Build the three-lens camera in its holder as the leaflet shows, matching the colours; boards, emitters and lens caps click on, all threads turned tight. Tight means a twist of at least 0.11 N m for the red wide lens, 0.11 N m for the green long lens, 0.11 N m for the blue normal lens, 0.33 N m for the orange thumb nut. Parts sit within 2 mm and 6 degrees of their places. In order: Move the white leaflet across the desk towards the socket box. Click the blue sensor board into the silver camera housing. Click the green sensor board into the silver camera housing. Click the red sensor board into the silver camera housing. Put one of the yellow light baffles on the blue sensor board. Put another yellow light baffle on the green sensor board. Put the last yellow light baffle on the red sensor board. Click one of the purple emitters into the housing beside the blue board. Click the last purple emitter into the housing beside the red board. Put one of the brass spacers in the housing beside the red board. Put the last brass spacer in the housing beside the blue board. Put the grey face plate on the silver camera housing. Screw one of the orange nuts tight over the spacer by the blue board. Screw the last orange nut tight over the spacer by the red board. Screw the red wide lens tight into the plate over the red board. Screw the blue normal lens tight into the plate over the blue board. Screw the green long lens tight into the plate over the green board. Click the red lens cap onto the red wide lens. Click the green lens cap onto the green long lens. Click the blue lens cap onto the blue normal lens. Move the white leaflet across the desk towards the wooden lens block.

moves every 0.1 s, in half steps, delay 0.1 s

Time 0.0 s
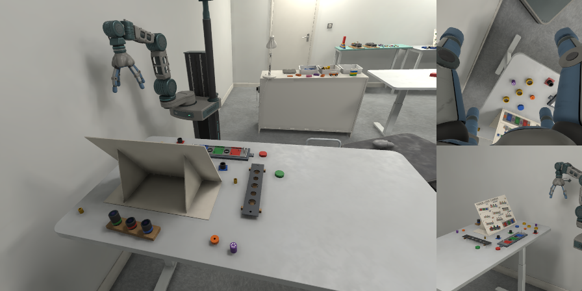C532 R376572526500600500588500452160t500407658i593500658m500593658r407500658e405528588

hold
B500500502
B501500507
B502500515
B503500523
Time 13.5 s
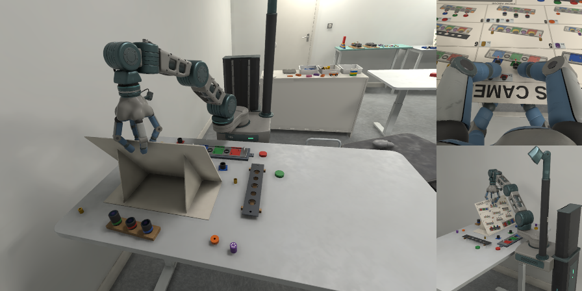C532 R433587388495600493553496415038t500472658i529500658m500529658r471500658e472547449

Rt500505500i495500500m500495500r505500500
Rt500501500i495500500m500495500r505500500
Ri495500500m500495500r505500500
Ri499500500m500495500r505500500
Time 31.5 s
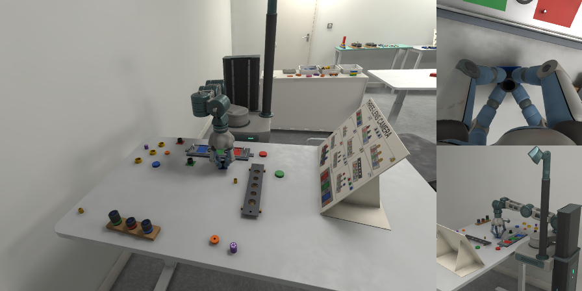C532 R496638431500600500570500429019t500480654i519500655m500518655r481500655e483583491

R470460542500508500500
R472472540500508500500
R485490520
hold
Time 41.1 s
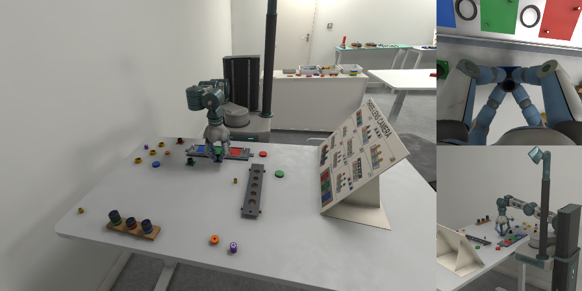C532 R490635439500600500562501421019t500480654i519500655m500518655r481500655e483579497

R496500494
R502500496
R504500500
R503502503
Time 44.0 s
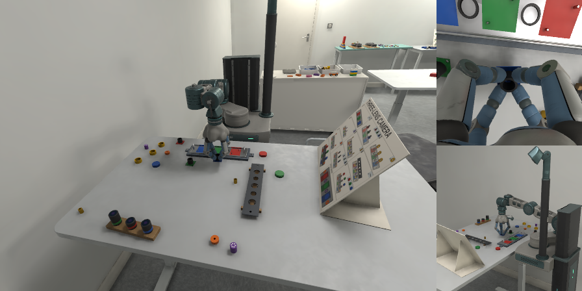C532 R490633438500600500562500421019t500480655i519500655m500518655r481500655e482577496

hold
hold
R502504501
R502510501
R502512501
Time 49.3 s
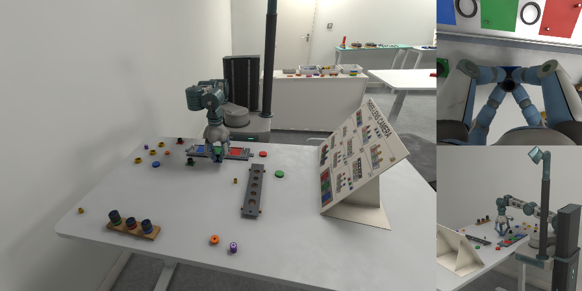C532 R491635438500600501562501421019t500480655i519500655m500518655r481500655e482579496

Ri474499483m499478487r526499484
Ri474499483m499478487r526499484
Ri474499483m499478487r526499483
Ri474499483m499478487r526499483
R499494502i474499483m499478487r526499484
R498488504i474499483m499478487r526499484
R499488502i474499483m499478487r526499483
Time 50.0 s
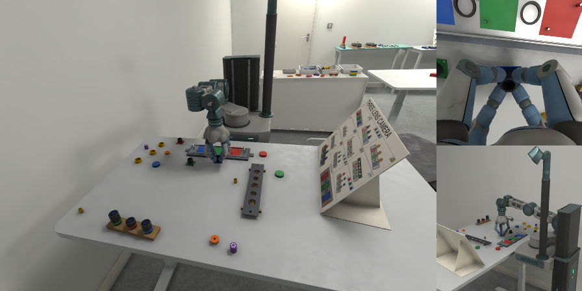C532 R491635438500600501562501421019t500480655i519500655m500518655r481500655e482579496

R499490502i474499483m499478487r526499483
Ri474499483m499478487r526499483
Ri474499483m499478487r526499483
Ri474499483m499478487r526499483
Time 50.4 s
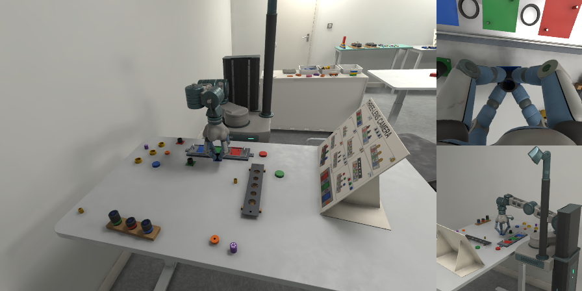C532 R490633438500600500562500421019t500480655i519500655m500518655r481500655e482577496

Ri474499483m499478487r526499483
Ri474499483m499478487r526499483
Ri474499483m499478487r526498483
R500502500i474498483m499478487r526498483
Ri474498483m499478487r526498483
Ri474498483m499478487r526498483
Ri474498483m499478487r526498483
Ri474498483m499478487r526498483
Ri474498483m499478487r526498483
R501494498i474498483m499478487r526498483
R501488498i474498483m499478487r526498483
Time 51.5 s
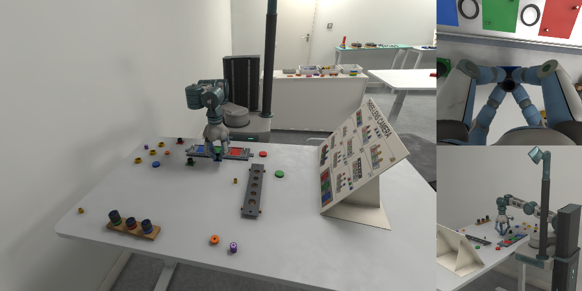C532 R490634439500600501562501421019t500480655i519500655m500518655r481500655e482577496

R501488498i474498484m499478487r526498484
R501490498i474498484m499478487r526498484
Ri474498483m499478487r526498483e506498507
Ri474498483m499478487r526498483
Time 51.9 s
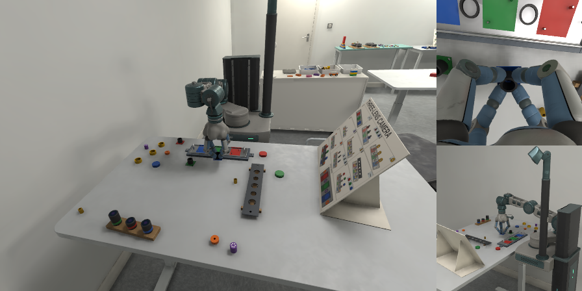C532 R491631438500600501562501421019t500480655i519500655m500518655r481500655e482575496

Ri474498483m499478487r526498483
Ri474498483m499478487r526498483
Ri474498483m498478487r526498483
R502504501i474498483m498478487r526498483
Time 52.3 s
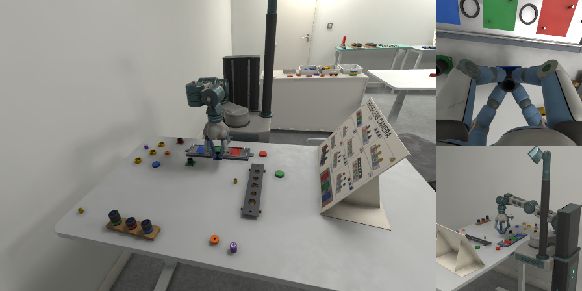C532 R491631438500600501562501421019t500480655i519500655m500518655r481500655e483575497

R502510501i474498483m498478487r526498483
R502512501i474498484m498478487r526498484
R502510501i474498484m498478487r526498484
Ri474498483m498478487r526498483
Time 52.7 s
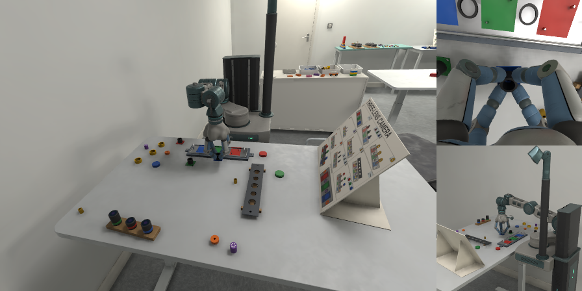C532 R491633438500600501562501421019t500480655i519500655m500518655r481500655e483576497

Ri474498483m498478487r526498483
Ri474498483m498478487r526498483
Ri474498484m498478487r526498484
Ri474498484m498478487r526498484
R498494499i474498483m498478487r526498483
R496488498i474498483m498478487r526498483
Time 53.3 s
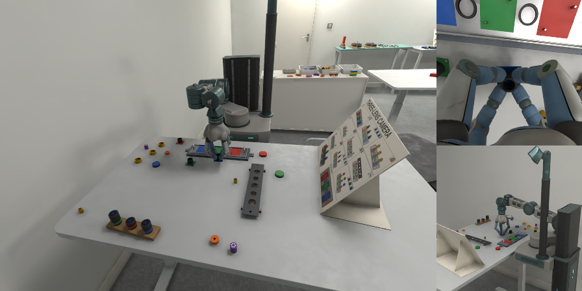C532 R491633438500600501562501421019t500480655i519500655m500518655r481500655e483577497

R498488499i474498483m498478487r526498483
R498490499i474498484m498478487r526498484
Ri474498483m498478487r526498483
Ri474498483m498478487r526498483
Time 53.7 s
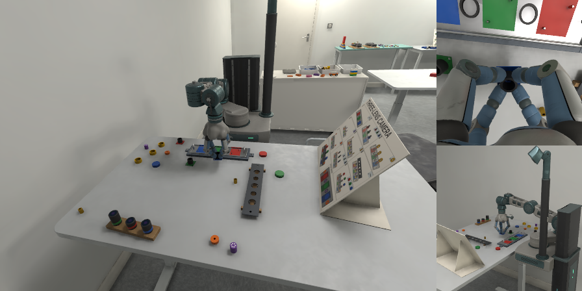C532 R490631438500600500562501421019t500480655i519500655m500518655r481500655e482575497

Ri474498483m498478487r526498483
Ri474498483m498478487r526498483
Ri474498483m498478487r526498483
R498506499i474498483m498478487r526498483
R496510500i474498483m498478487r526498483
R497512501i474498483m498478487r526498483
R500510500i474498483m498478487r526498483
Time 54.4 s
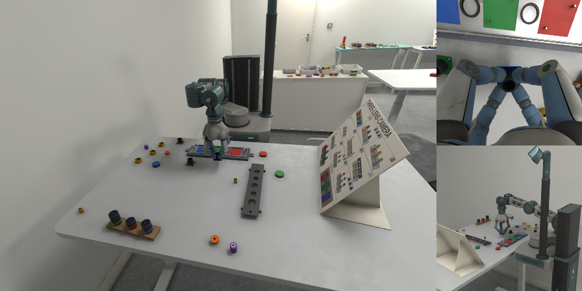C532 R490633438500600501562501421019t500480655i519500655m500518655r481500655e482576497

Ri474498483m498478487r526498483
Ri474498483m498478487r526498483
Ri474498483m498478487r526498483
Ri474498483m498478487r526498483
R500498500i474498483m498478487r526498483
R502484496i474498483m498478487r526498483
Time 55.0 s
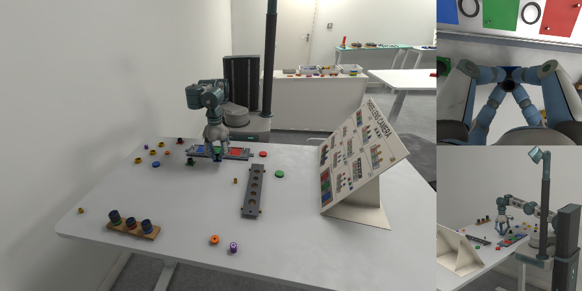C532 R490634438500600501562501421019t500480655i519500655m500518655r481500655e482577496

R504468495i474498483m498478487r526498483
R505452493i474498483m498478487r526498483
R506440492i474498483m498478487r526498483
R506442490i474498483m498478487r526498483
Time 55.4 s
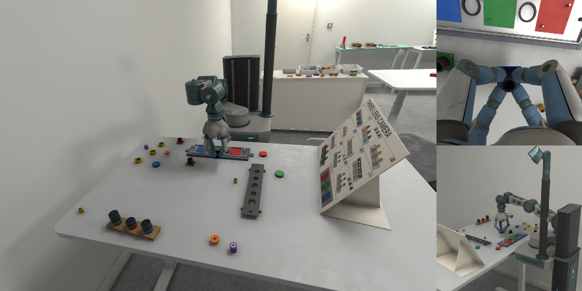C532 R491627437500600501562501421019t500480655i519500655m500518655r481500655e482571496

R506452492i474498483m498478487r526498483
R504468495i474498483m498478487r526498483
R502480496i474498483m498478487r526498483
R501490498i474498483m498478487r526498483
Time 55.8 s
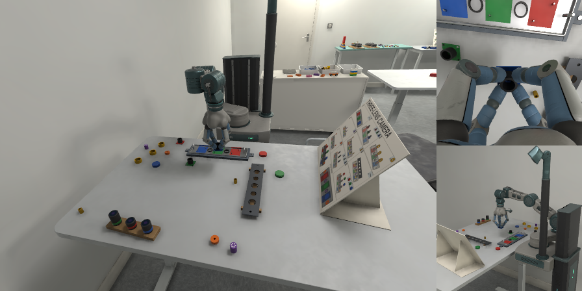C532 R492617435500600501562501421019t500480655i519500655m500518655r481500655e480560496

Ri474498483m498478487r526498483
Ri474498483m498478487r526498483
Ri474497483m498478487r526498483
Rt500515492i474497483m498478487r526497483
R500498500i474497483m498478487r526497483
R497494501i474497483m498478487r526497483
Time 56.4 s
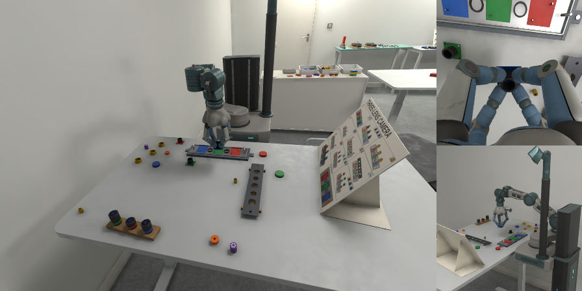C532 R492616435500600501562501421019t500480655i519500655m500518655r481500655e480560496

R493486501i474497483m498478487r526497483
R490478502500502500500i474497483m498478487r526497483e497480512
R487470505i474497483m498478487r526497483e497470518
R484464508500502500500i474497483m498478487r526497483e498464525
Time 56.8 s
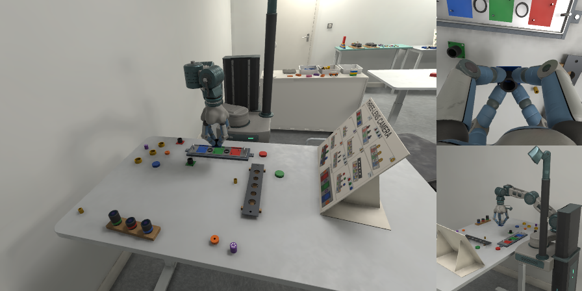C532 R490613436500600501561501421019t500480655i519500655m500518655r481500655e480557497

R481464509500504500500i474497483m498478487r526497483e502466531
R481468509i474497483m498478487r526497483e506470533
R485474511i474497483m498478487r526497483e510478532
R485480511497502501500i474497483m498478487r526497483e513486531
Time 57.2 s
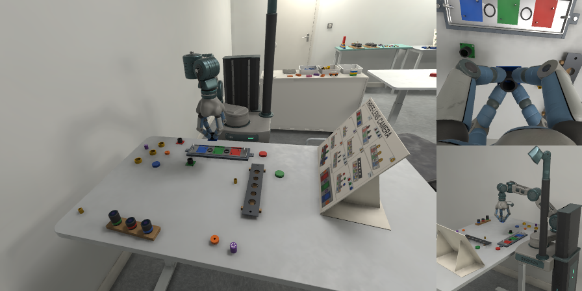C532 R487606437500600501560500420019t500480655i519500655m500518655r481500655e480550503

R487484510497504501500i474497483m498478487r526497483e519490532
R490488509i474497483m498478487r526497483e523488529
R492492508i474497483m498478487r526497483e525492523
R496494505i474497483m498478487r526497483e522496516
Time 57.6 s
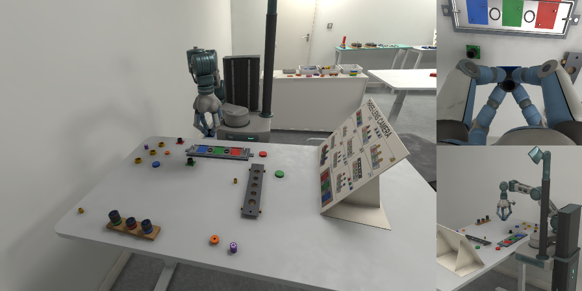C532 R484603440500600500558500419019t500480655i519500655m500518655r481500655e483546509

R498494504500502500500i474497483m498478487r526497483e510480513
R496494505i474497483m498478487r526497483e494464510
R490494504i474497483m498478487r526497483e481458509
R490496509499502502500i474497484m498478487r526497483e475454509
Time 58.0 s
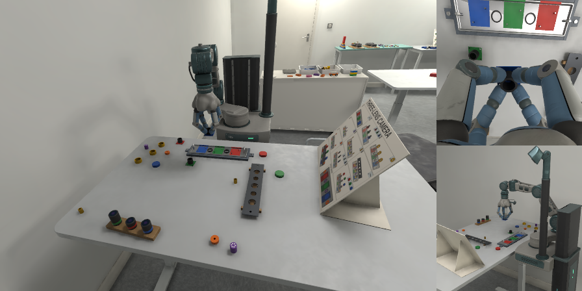C532 R483602441501600500558500418019t500480655i519500655m500518655r481500655e484541513

R491498511i474497484m498478487r526497483e474456511
R490498513i474497483m498478487r526497483e476462512
R486500518502502501500i474497483m498478487r526497483e478468512
R484504524502504501500i474497483m498478487r526497483e482474516
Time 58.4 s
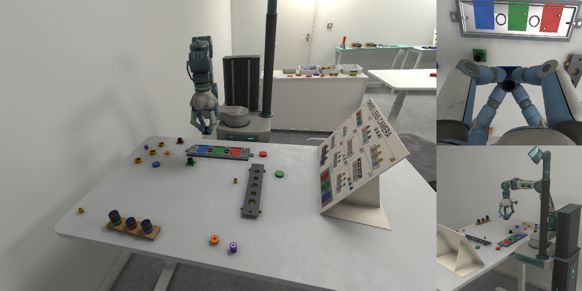C532 R480602444500600500556500417019t500480655i519500655m500518655r481500655e477531516

R482510527i474497484m498478487r526497483e488482523
R482514532500502500500i474497484m498478487r526497483e495490528
R481522535500502500500i474497483m498478487r526497483e500498532
R479526541i474497483m498478487r526497483e503502534
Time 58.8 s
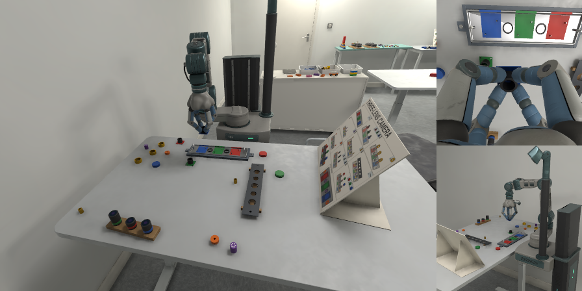C532 R477604449500600500555499416019t500480655i519500655m500518655r481500655e476528520

R480532544502502501500i474497484m498478487r526497483e511506535
R482534542i474497484m498478487r527497483e518508534
R485534541500502500500i474497484m498478487r527497483e522510531
R486534538i474497483m498478487r526497483e521510528
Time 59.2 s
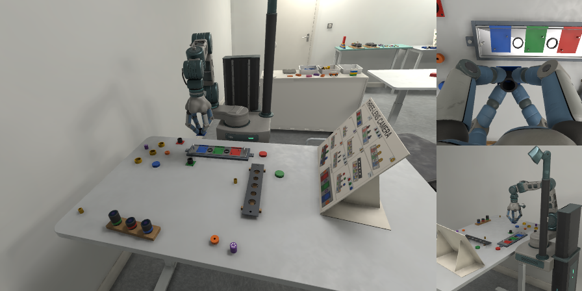C532 R472611459500600500554500416019t500480655i519500655m500518655r481500655e478529528

R487530531i474497483m498478487r526497483e488490523
R490526528i474497484m498478487r526497483e469482517
R490524518i474497484m498478487r527497483
R498518514i474497484m498478487r527497483
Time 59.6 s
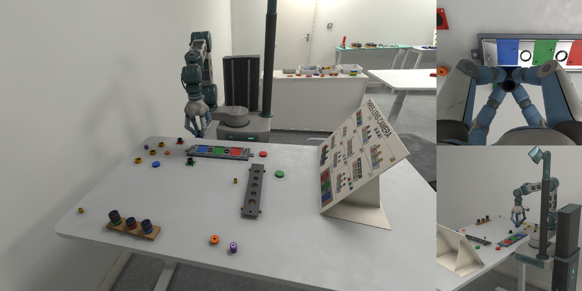C532 R469618465501600499554499416019t500480655i519500655m500518655r481500655e477528533

R500508515i474497483m498478487r527497483
R498504506i474497483m498478487r526497483
R498502499i474497484m498478488r527497483
Ri474497484m498478487r527497483
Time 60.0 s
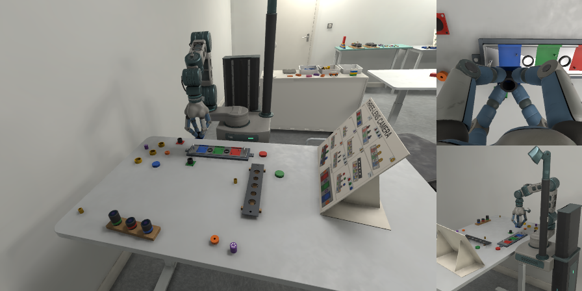C532 R469620467500600500554500416019t500480655i519500655m500518655r481500655e477528534

Ri474497484m498478487r527497483
Ri474497484m498478487r527497483
R500506500i474497484m498478487r527497483
R500516500i474497484m498478487r527497483
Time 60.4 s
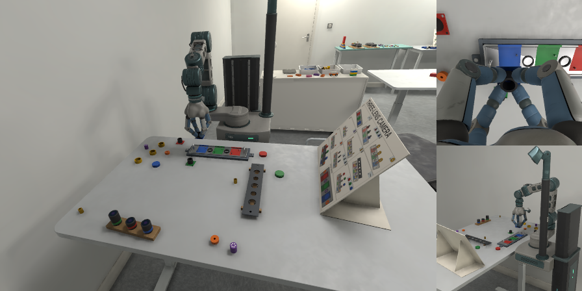C532 R469620467500600500554500416019t500480655i519500655m500518655r481500655e477528534

R500526500i474497484m498478487r527497483
R501530498500502500500i474497484m498478487r527497483
R500526500i474497484m498478487r527497483
R500518500i474497484m498478487r527497483
